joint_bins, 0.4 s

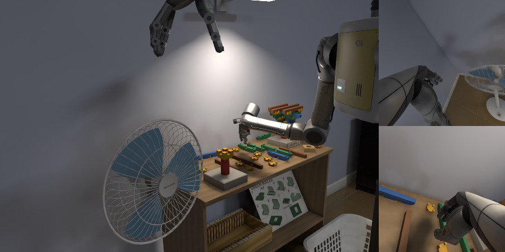R joints -5 20 30 93 -17 -76 56, 331 -725 102, -5 -10 -99, 9 -99 9, 26, tips 15 30 134, 25 72 135, 7 72 135, -11 43 71. L joints -49 136 71 116 92 -63 63, 599 269 630, 0 0 -100, -100 0 0, 104, tips 9 10 133, 25 -112 135, 6 -113 135, -11 -113 131. Torso joints 888. Base. Camera 586 893 629, 3 -97 -26, -100 -2 -5

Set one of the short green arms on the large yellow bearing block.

145 126 144 101 101 112 170 65 128 128 128 128 128 128 128 128 128 128 128 128 128 128 128 128 128 128 128 255 128 128 128 128 128 128 128 128 128 128 128 128 128 128 128 128
